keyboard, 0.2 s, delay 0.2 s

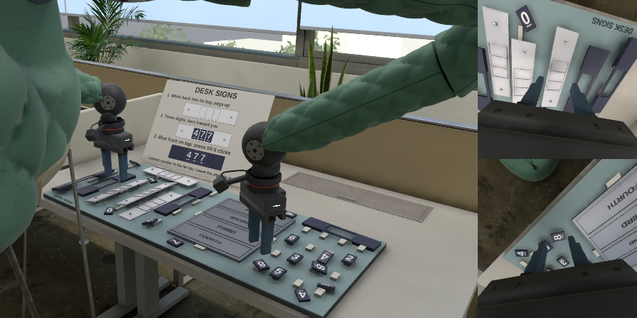R 58 478 843, 0 100 0, -42 0 91, 42. L -327 487 1219, 3 100 -2, -81 3 58, 53. Camera 560, 1 34 94, 100 -3 0

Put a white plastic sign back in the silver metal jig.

L> d1 f15
